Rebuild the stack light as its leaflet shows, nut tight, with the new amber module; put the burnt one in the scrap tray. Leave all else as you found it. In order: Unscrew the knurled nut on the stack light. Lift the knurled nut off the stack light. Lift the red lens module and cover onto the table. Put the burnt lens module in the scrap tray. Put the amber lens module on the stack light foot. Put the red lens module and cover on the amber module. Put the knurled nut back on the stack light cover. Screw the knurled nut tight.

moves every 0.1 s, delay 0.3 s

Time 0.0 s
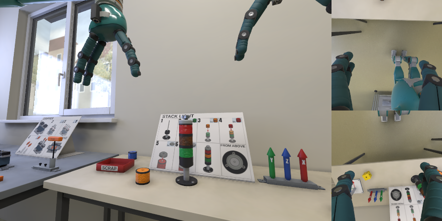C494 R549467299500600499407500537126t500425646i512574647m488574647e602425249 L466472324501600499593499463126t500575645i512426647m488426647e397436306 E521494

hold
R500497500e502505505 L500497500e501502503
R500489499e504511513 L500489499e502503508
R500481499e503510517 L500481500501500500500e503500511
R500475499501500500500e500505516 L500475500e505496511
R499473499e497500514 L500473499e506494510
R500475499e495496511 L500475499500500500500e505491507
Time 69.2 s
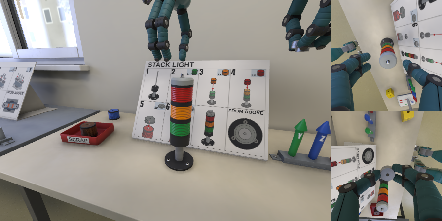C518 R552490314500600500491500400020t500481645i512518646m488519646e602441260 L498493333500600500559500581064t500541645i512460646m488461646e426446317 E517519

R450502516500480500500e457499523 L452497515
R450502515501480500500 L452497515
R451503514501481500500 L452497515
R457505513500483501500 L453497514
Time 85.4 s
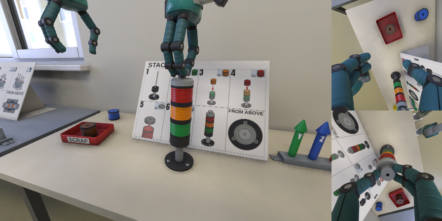C518 R509502328500600500424500435021t500481645i512519646m488520647e566445280 L439489352500600500559500581064t500541645i512460646m488461646e388446299 E517519

R500500500500560501500e500492498
R500500500500559500500
R500500501500559500500e497491498
R500500501500560500500
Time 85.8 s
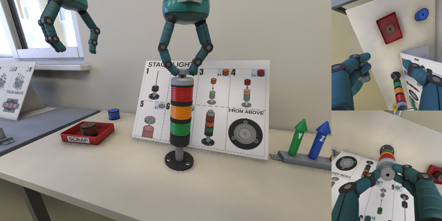C518 R509502327500600500402500518021t500481645i512518646m488519646e566442279 L439489352500600501559500581064t500541645i512460646m488461646e388446299 E517519

R500499501500560500500
R500500501500559500500e497490497
R500500501500559501500
R500499501500560500500
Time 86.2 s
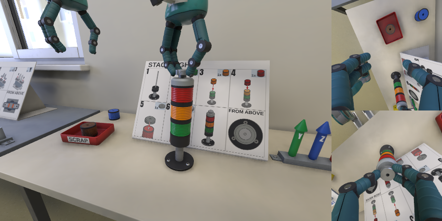C518 R509502327500600500453500588021t500480645i512518646m488519646e565439278 L439489352500600500559500581064t500541645i512460646m488461646e389446299 E517519

R500499501500560500500e495490497
R500500501500559500500 Le500500500
R500500501500559500500e494489496
R501499501500560501500i500494498
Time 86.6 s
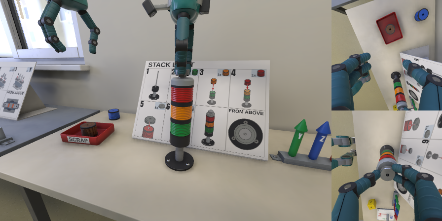C518 R508503327500600500539500592021t500480645i512518646m488519646e563436277 L439489352500600500559500581064t500541645i512460646m488461646e388446299 E517519

R500499501500559500500e496488494
R500499500500559500500
R500500500500559500500e492488495
R500500500500554500500
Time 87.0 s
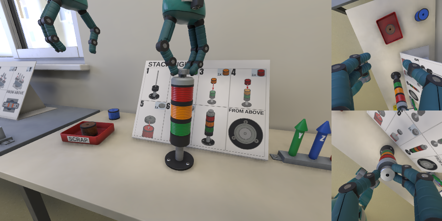C518 R508502328500600500596500527021t500480645i512518646m488519646e560431276 L439489352500600501559500581064t500541645i512460646m488461646e389446299 E517519

R500499500500544500500
R500499500500524501500t500507498i500496499m500494498e496493497
R500499500500495500500t500501500i500499500m500499500
R499500499500469500500t500499500i500501500m500501500
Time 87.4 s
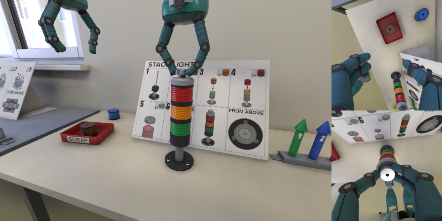C518 R509502328500600500587500450021t500480645i512518646m488519646e557427274 L439489352500600500559500581064t500541645i512460646m488461646e389446299 E517519

R500500499500452500500t500498500i500502500m500502500
R500500500500444500500t500496500i500503500m500504500e507510504
R500500500500442499500t500496500i500503500m500504500
R500500499501441499500i500503500e506508503
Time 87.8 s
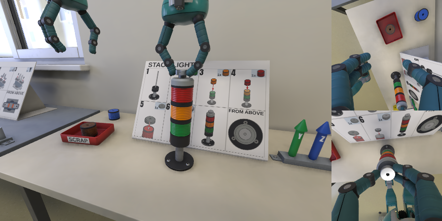C518 R508502328500600500599500484025t500479645i512520647m488521646e559428275 L439489352500600500559500581064t500541645i512460646m488461646e389446299 E517519

R501500499500440500500t500498500i500503500
R501500499500441500500m500501500e506510504
R501501500500441500500i500502500
R501500500500441500500e505508502
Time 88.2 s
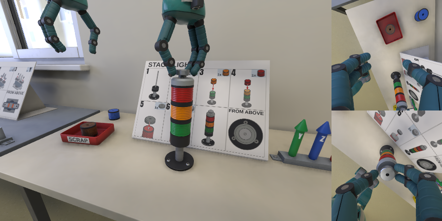C518 R508502328500600500574500567032t500475646i512524647m488525647e562433276 L439489352500600501559500581064t500541645i512460646m488461646e389446299 E517519

R501501500500441500500
R500500500500441500500
R501500500500441499500e502507502
R501500500500441500500
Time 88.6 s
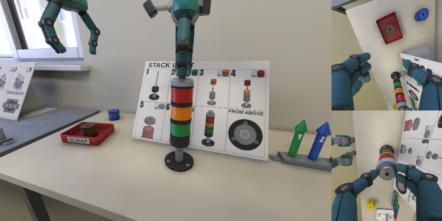C518 R509503327500600500494500600034t500474646i512525647m488525647e564437277 L439489352500600500559500581064t500541645i512460646m488461646e389446299 E517519

R501500500500441500500
R500500501500440500500e502507501
R500501501500441500500
R499500501501441500500
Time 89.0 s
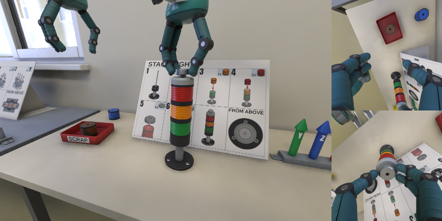C518 R509502328500600500419500558034t500474646i512525647m488525647e566441279 L439488352500600500559500581064t500541645i512460646m488461646e389446299 E517519

R500501500500441500500e501507502
R500499501501441500500
R500500501501441500500e501505501
R500500500500441499500
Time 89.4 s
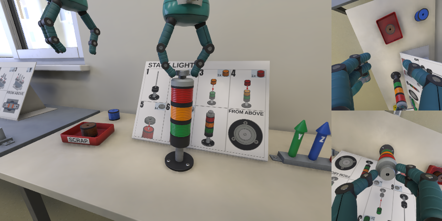C518 R509502328500600499404499473034t500474646i512525647m488525647e566444279 L439489352500600500559500581064t500541645i512460646m488461646e389446299 E517519

R499500500500441499500
R499501500500441500500e500505501
R499500500500440500500
R499500500501446500500t500505500i500495500m500495500
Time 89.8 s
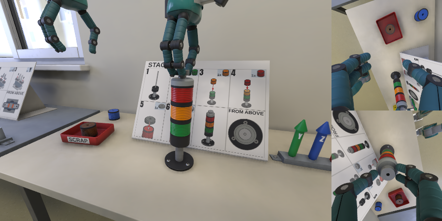C518 R509502328500600500461500408034t500474646i512525647m488525647e566447280 L439489352500600500559500581064t500541645i512460646m488461646e388446299 E517519

R499500500501456500500e501502500
R500500500500470500500t500505500i500495500m500495500
R500500500500486500500t500505500i500495500m500495500
Rt500502500i500495500m500499500
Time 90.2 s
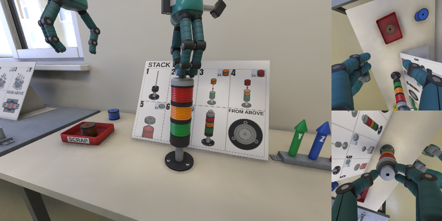C518 R509502328500600500538500407027t500477646i512522647m488522647e566449280 L439489352500600500559500581064t500541645i512460646m488461646e388446299 E517519

Rt500502499i500498499m500499499
Rt500507497i500495498m500495498
R500500500500506500500t500510496i500493497m500492497
R500500500500519500500m500493498
R500500500500534500500
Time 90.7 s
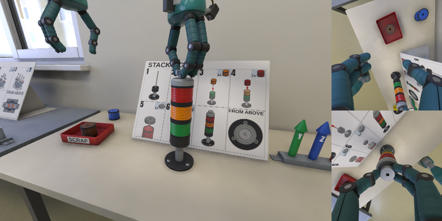C518 R509502328500600500549500413023t500479646i512520647m488520646e566449280 L439489352500600500559500581064t500541645i512460646m488461646e389446299 E517519

R500500500500548500500e499494499
R501500500499556500500
R501499500500559500500t500509497m500493498
R500500500500559500500t500510497i500492498m500492498e500493498
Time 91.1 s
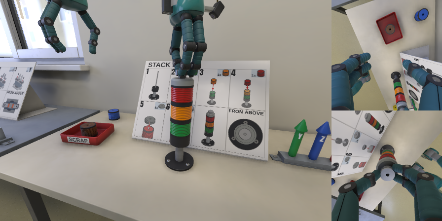C518 R509503328500600500514500401021t500481645i512519646m488520646e566448280 L439489352500600500559500581064t500541645i512460646m488461646e388446299 E517519

R500500500500559501500t500512496i500491497m500491497
R500499500500559501500m500490497
R500500500500560500500e499492498
R500500500499560500500
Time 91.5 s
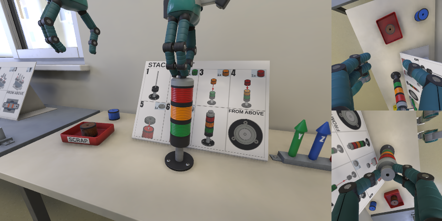C518 R509503328500600500432500427021t500481645i512519646m488519646e566446280 L439489352500600501559500581064t500541645i512460646m488461646e388446299 E517519

R500499500500559500500
R500499500500559500500e498491498
R500500500500560500500
R500500500500560500500
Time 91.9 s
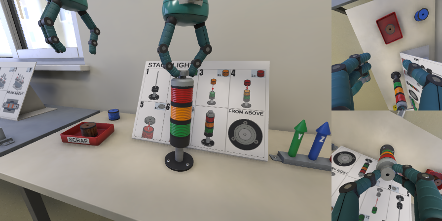C518 R509503328500600499400500507021t500481645i512519646m488519646e566443279 L439489352500600500559500581064t500541645i512460646m488461646e389446299 E517519

R500499500500559501500e498490498
R500500501500559501500
R499499501500559500500
R499499501500559500500e495491497
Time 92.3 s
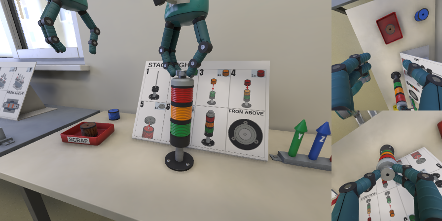C518 R509503327500600500443500582021t500481645i512519646m488519646e565439278 L439489352500600501559500581064t500541645i512460646m488461646e389446299 E517519

R500500501500559500500
R500500501500559500500e496490496
R500500501500559500500
R500499501500559500500e493488496
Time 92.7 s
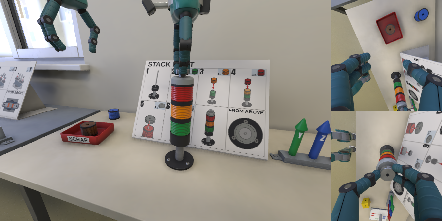C518 R508503327500600500529500596021t500481645i512518646m488519646e563435277 L439489352500600501559500581064t500541645i512460646m488461646e388446299 E517519

R500499501500560501500
R500499501500560500500e493488495
R500499501500559500500
R500500501500554500500
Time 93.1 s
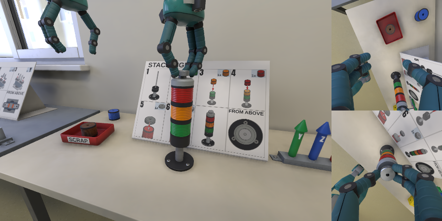C518 R508503328500600500593500538021t500481645i512518646m488519646e560431276 L439489352500600500559500581064t500541645i512460646m488461646e389446299 E517519

R500499500500543500500e493491496
R500499500500523500500t500507498i500495499m500495499
R500499500500495500500t500501500i500499500m500499500
R500500500500470500500t500499500i500501500m500501500e503503501
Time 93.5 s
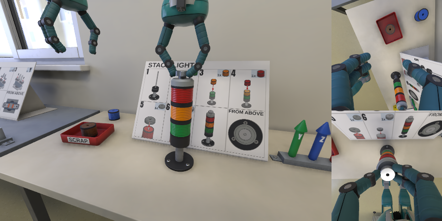C518 R508503328500600500590500457021t500481645i512518646m488519646e557427274 L439489352500600500559500581064t500541645i512460646m488461646e388446299 E517519

R500500499500453500500t500497500i500502500m500502500
R500500499500444500500t500496499i500503499m500504499
R500500500500441500500t500495500i500504500m500505500e507509503
R500501500500440500500m500504500
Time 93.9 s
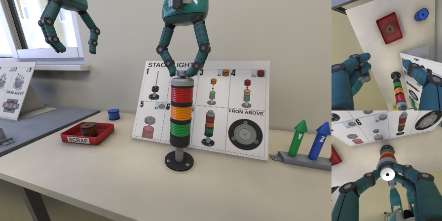C518 R508503328500600500596500473024t500479646i512520647m488520647e558428275 L439489352500600500559500581064t500541645i512460646m488461646e388446299 E517519

R500500499500441500500i500503500
R501500499500441500500e507510503
R501500499501441500500i500501500
R501500500501441500500
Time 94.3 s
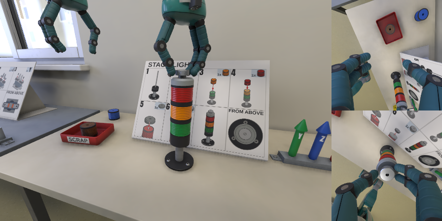C518 R508503328500600499581501558033t500474646i512524647m488525646e562433276 L439489352500600500559500581064t500541645i512460646m488461646e389446299 E517519

R501501500500441499500e503509503
R500500500500441499500
R500500500500441500500e503508502
R501500500500441500500
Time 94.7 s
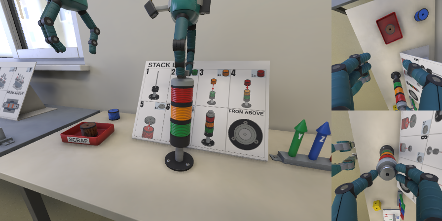C518 R509503327500600500506500600034t500474646i512525646m488525646e564437278 L439489352500600500559500581064t500541645i512460646m488461646e389446299 E517519

R501500501500441500500e503507501
R500501501500441500500
R500500501500440500500
R500500500500440500500e501507502
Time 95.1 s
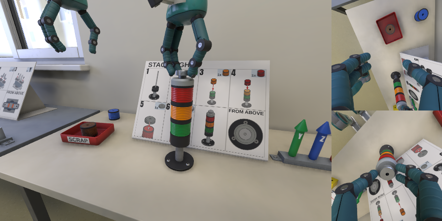C518 R509503327500600500426500567034t500474646i512525646m488525646e565441279 L439489352500600501559500581064t500541645i512460646m488461646e388446299 E517519

R500500500501441500500
R500500501501441500500
R500500501500441499500e499505501
R499501500500441499500
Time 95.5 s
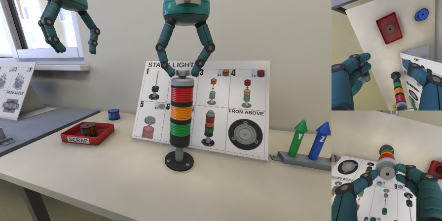C518 R509503328500600499401500483034t500474646i512525646m488525646e566444279 L439489352500600500559500581064t500541645i512460646m488461646e389446299 E517519

R499500500500441500500e501504500
R499500500500441500500
R499499500501441500500
R499501500500446500500t500505500i500495500m500496500e499504501
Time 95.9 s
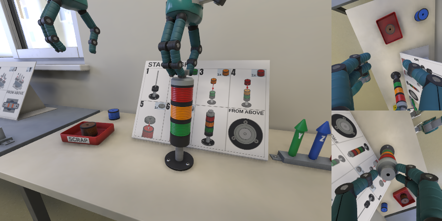C518 R509503328500600499451500413034t500474646i512525646m488525646e566447280 L439489352500600500559500581064t500541645i512460646m488461646e389446299 E517519

R500500500500456500500
R500500500500470500500t500505500i500495500m500496500
R500501500500486500500t500505500i500495500m500496500
Rt500501500i500495500m500496500
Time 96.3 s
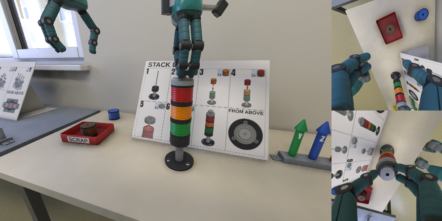C518 R509503328500600499531499405030t500476646i512523647m488524646e566449280 L439489352500600501559500581064t500541645i512460646m488461646e388446299 E517519

Ri500495500m500496500
Rt500505498i500497499m500498499
R500500500500506500500t500515494i500492496m500492497
R500500501500518500500t500526488i500483492m500483493
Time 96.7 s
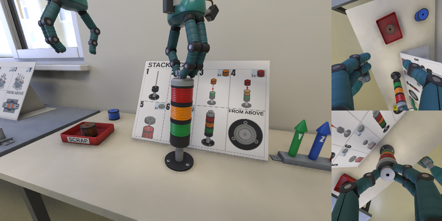C518 R509503328500600500549500413023t500479646i512519647m488520647e566449281 L439489352500600500559500581064t500541645i512460646m488461646e388446299 E517519

R500500500500532500500t500534481i500475488m500475489e500495499
R500499500500545500500t500532482
R501499499500553500500i500475489
R500499499500555500500t500531483e500494499
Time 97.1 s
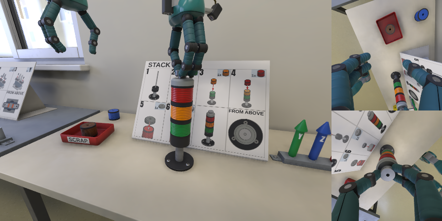C518 R509503328500600500524500403019t500482645i512518646m488519646e566449280 L439489352500600500559500581064t500541645i512460646m488461646e388446299 E517519

R500499499500555500500
R500499499500556500500
R500499500500556500500e501492497
R500499500500556500500
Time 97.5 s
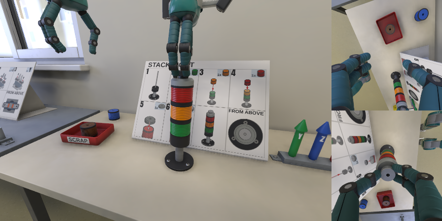C518 R509503328500600500446500416019t500482644i512518646m488519646e566447280 L439489352500600500559500581064t500541645i512460646m488461646e388446299 E517519

R500499500500556500500
R499499500500556500500e499493498
R499499500500556500500
R499499500500555500500e499491497
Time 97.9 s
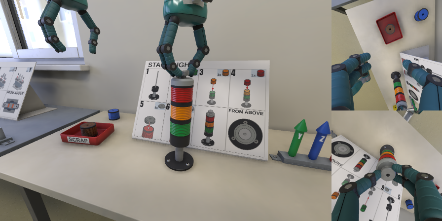C518 R509503328500600499401500484019t500482644i512518646m488519646e566444280 L439489352500600501559500581064t500541645i512460646m488461646e388446299 E517519

R499499501500556500500
R499499501500556500500
R500499501500556500500e499492497
R500499501500556500500
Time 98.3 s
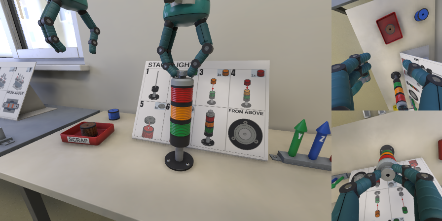C518 R509503327500600499422501563019t500482645i512517646m488519646e565441279 L439489352500600501559500581064t500541645i512460646m488461646e388446299 E517519

R500498501500553500500e496490498
R500498501500545500500
R500499501500536500500
R500499501500526500500
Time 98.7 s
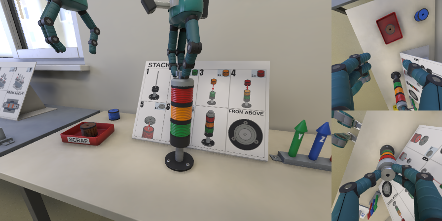C518 R509503327500600499493501600019t500482645i512517646m488519646e564437278 L439489352500600500559500581064t500541645i512460646m488461646e389446299 E517519

R501498501500521500500
R501498501500519500500e498493497
R501499501500519500500
R501498501500519500500
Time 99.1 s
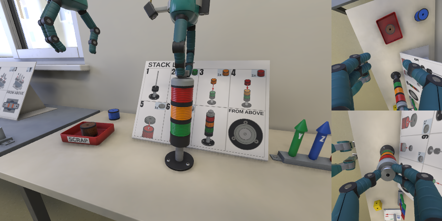C518 R508503327500600499535501594019t500482645i512517646m488519646e563436277 L439489352500600500559500581064t500541645i512460646m488461646e389446299 E517519

R501498501500516500500
R501499501500511500500
R501498501500508500500
R501498501500507500500
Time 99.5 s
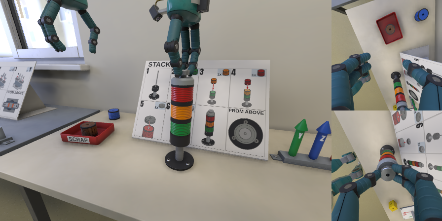C518 R508503327500600499559500581019t500482645i512517646m488519646e562434277 L439489352500600500559500581064t500541645i512460646m488461646e389446299 E517519

R501499501500507500500
R501498501500507500500
R501498501500507500500
R501498501501507500500
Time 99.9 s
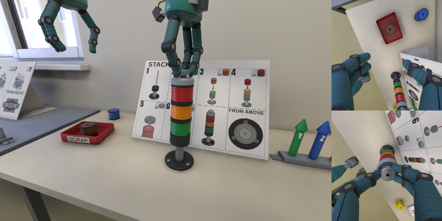C518 R508503327500600499567500574019t500482645i512517646m488519646e562434277 L439489352500600500559500581064t500541645i512460646m488461646e389446299 E517519

R501498501501506500500
R501498501500506500500m500474488
R501498501500507500500
R501499500500507500500
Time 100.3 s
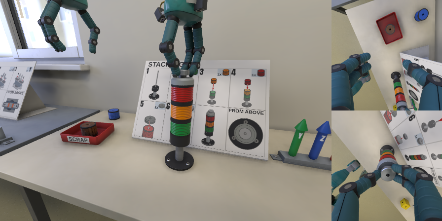C518 R508503327500600500573500568019t500482645i512517646m488519646e562433277 L439489352500600500559500581064t500541645i512460646m488461646e389446299 E517519

R502499500500509500500
R502498499500514500500e498495499
R502499499500517500500
R502499499499518500500i500479490
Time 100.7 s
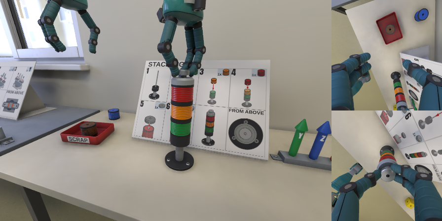C518 R508503328500600500580500559018t500482645i512515646m488520646e562433276 L439489352500600500559500581064t500541645i512460646m488461646e389446299 E517519

R502499498499517500500
R502499498500512500500
R502499498500508500500
R502499498500507499500
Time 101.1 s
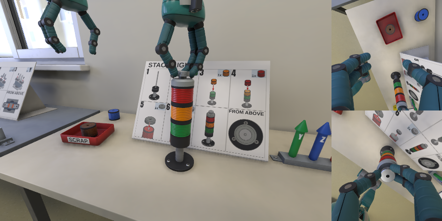C518 R508503328500600500593500538018t500482644i512514645m488520646e561432276 L439489352500600500559500581064t500541645i512460646m488461646e389446299 E517519

R502499498499507499500
R502499498499507500500
R500500499501498500500
hold
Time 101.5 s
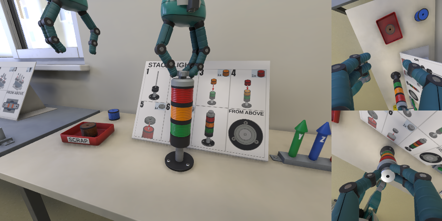C518 R508503328500600500596500528018t500482644i512514645m488520646e560432276 L439489352500600500559500581064t500541645i512460646m488461646e389446299 E517519

Ri500481491m500472487
hold
hold
Rt500519492i500488495m500482493
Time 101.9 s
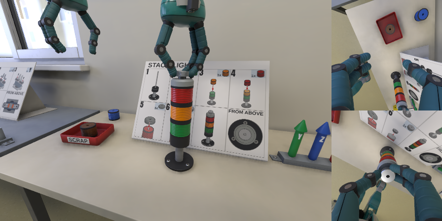C518 R508503328500600501595500530019t500482645i512515646m488521646e561432276 L439489352500600500559500581064t500541645i512460646m488461646e389446299 E517519

Rt500503499i500498499m500497499
Rt500499500i500501500m500501500
Rt500498500i500502500m500502500
Rt500497500i500503500m500503500
Rt500494500i500509500m500505500
Rt500492500i500512500m500507500
Ri500512500m500503500
Ri500505500
hold
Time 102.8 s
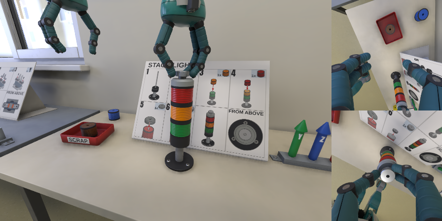C518 R508503328500600501596500529030t500476645i512521646m488526646e561432276 L439489352500600500559500581064t500541645i512460646m488461646e388446299 E517519

R500495500t500498500i500501500m500502500
R501483500
R506472497t500492500i500507500m500507500
R520469490t500491500i500509500m500509500
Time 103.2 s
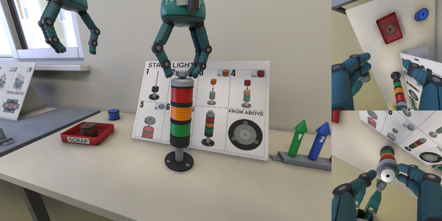C518 R508503328500600501596500529040t500471645i512529646m488528646e561432276 L439489352500600500559500581064t500541645i512460646m488461646e388446299 E517519

R533472483499500500500m500507500e531479483
R543479478e541481478
R547485476e545486476
R547487476e543490475
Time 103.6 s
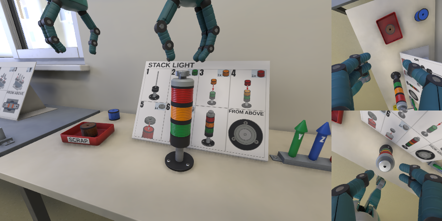C518 R514492325500600501596500529055t500463645i512535646m488536647e569424271 L439489352500600500559500581064t500541645i512460646m488461646e389446299 E517519

R543488478e537492475
R534491483
R522493489
R510497495
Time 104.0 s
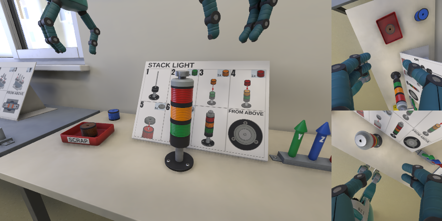C518 R534485314500600501596500529059t500461645i512538646m488538646e587419259 L439489352500600500559500581064t500541645i512460646m488461646e388446299 E517519

hold
R499500500499500500500
hold
R500500500
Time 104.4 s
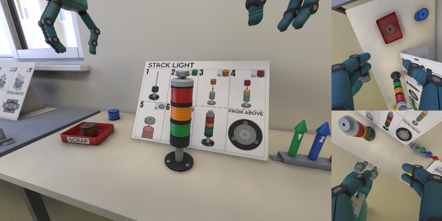C518 R542482310500600500596500529059t500461645i512538646m488538646e592419255 L439489352500600500559500581064t500541645i512460646m488461646e388446299 E517519

hold
hold
hold
hold
